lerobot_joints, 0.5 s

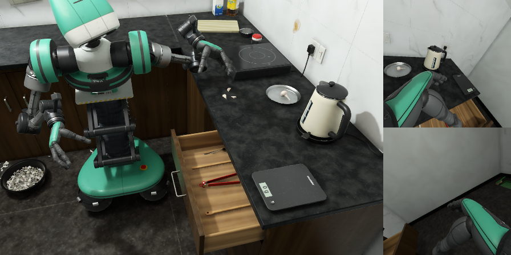R joints 31 26 -21 135 12 -73 96, 556 -76 304, 48 73 -48, 83 -56 -2, 96, tips 15 -12 123, 21 106 124, 4 106 125, -13 107 122, -28 104 102. L joints -11 61 78 140 57 -98 106, 405 467 478, 81 -16 -57, -17 -98 2, 96, tips 15 12 123, 21 -106 124, 4 -106 125, -13 -107 122, -28 -104 102. Torso joints 145. Camera 1357 150 1052, -74 17 -66, 23 97 0
{"right_j1.pos": 31.4, "right_j2.pos": 26.2, "right_j3.pos": -21.1, "right_j4.pos": 134.6, "right_j5.pos": 12.5, "right_j6.pos": -72.8, "right_j7.pos": 96.4, "right_grip.pos": 100, "right_thumb_x.pos": 14.9, "right_thumb_y.pos": -12.0, "right_thumb_z.pos": 123.1, "right_index_x.pos": 21.1, "right_index_y.pos": 105.6, "right_index_z.pos": 124.3, "right_middle_x.pos": 3.9, "right_middle_y.pos": 106.3, "right_middle_z.pos": 125.3, "right_ring_x.pos": -12.6, "right_ring_y.pos": 106.7, "right_ring_z.pos": 121.6, "right_little_x.pos": -28.1, "right_little_y.pos": 104.4, "right_little_z.pos": 102.2, "left_j1.pos": -11.2, "left_j2.pos": 61.4, "left_j3.pos": 77.6, "left_j4.pos": 140.2, "left_j5.pos": 56.6, "left_j6.pos": -97.7, "left_j7.pos": 105.7, "left_grip.pos": 100, "left_thumb_x.pos": 15.0, "left_thumb_y.pos": 11.9, "left_thumb_z.pos": 123.1, "left_index_x.pos": 21.1, "left_index_y.pos": -105.6, "left_index_z.pos": 124.2, "left_middle_x.pos": 4.0, "left_middle_y.pos": -106.2, "left_middle_z.pos": 125.3, "left_ring_x.pos": -12.6, "left_ring_y.pos": -106.9, "left_ring_z.pos": 121.5, "left_little_x.pos": -28.1, "left_little_y.pos": -104.4, "left_little_z.pos": 102.2, "t1.pos": 144.9}

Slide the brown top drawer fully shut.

{"right_j1.pos": 25.7, "right_j2.pos": 12.9, "right_j3.pos": -15.3, "right_j4.pos": 131.6, "right_j5.pos": 9.8, "right_j6.pos": -73.8, "right_j7.pos": 83.1, "right_grip.pos": 100, "right_thumb_x.pos": 14.9, "right_thumb_y.pos": -12.0, "right_thumb_z.pos": 123.1, "right_index_x.pos": 21.1, "right_index_y.pos": 105.6, "right_index_z.pos": 124.3, "right_middle_x.pos": 3.9, "right_middle_y.pos": 106.3, "right_middle_z.pos": 125.3, "right_ring_x.pos": -12.6, "right_ring_y.pos": 106.7, "right_ring_z.pos": 121.6, "right_little_x.pos": -28.1, "right_little_y.pos": 104.4, "right_little_z.pos": 102.2, "left_j1.pos": 7.9, "left_j2.pos": 58.0, "left_j3.pos": 58.7, "left_j4.pos": 138.9, "left_j5.pos": 48.0, "left_j6.pos": -104.5, "left_j7.pos": 99.9, "left_grip.pos": 100, "left_thumb_x.pos": 15.0, "left_thumb_y.pos": 11.9, "left_thumb_z.pos": 123.1, "left_index_x.pos": 21.1, "left_index_y.pos": -105.6, "left_index_z.pos": 124.2, "left_middle_x.pos": 4.0, "left_middle_y.pos": -106.2, "left_middle_z.pos": 125.3, "left_ring_x.pos": -12.6, "left_ring_y.pos": -106.9, "left_ring_z.pos": 121.5, "left_little_x.pos": -28.1, "left_little_y.pos": -104.4, "left_little_z.pos": 102.2, "t1.pos": 183.6}
